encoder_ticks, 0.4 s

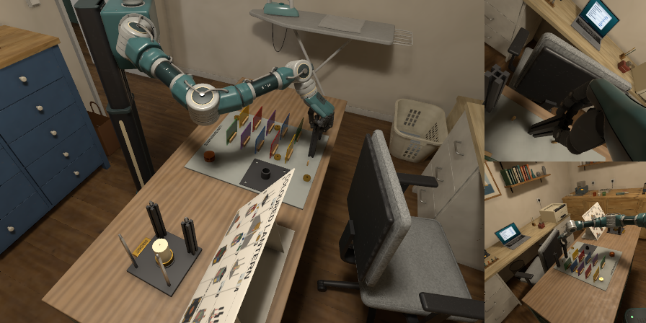R joints 64 50 -55 77 41 -76 52, 676 -372 150, 0 0 -100, 85 -52 0, 16, tips 15 28 124, 24 60 125, 6 59 126, -10 36 63, -22 41 52. Torso joints 741. Base. Camera 286 -1146 769, 11 71 -70, 99 -13 2
2777,2620,1422,2922,2520,1178,2642,16,15,28,124,24,60,125,6,59,126,-10,36,63,-22,41,52,741,0,0,2048

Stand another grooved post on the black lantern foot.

2811,2627,1438,2937,2537,1131,2622,1,18,53,115,22,47,120,5,46,120,-10,36,63,-21,41,52,741,0,0,2048
